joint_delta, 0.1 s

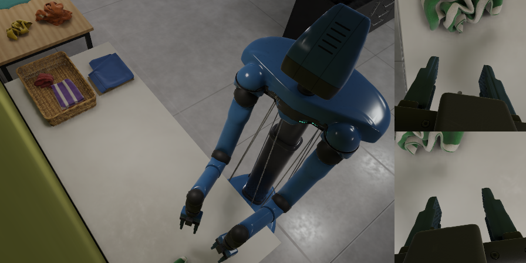R joints -13 21 95 4 -99 -8, 595 -79 997, 28 14 -95, 38 -92 -2, 56. L joints -11 20 96 5 -99 -9, 594 99 996, 28 -13 -95, -37 -93 2, 56. Torso joints 762. Base. Camera 1019 173 2554, -46 -31 -83, -65 76 8

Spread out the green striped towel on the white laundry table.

R502499501502500499500 L498500500498500501500 B502517502
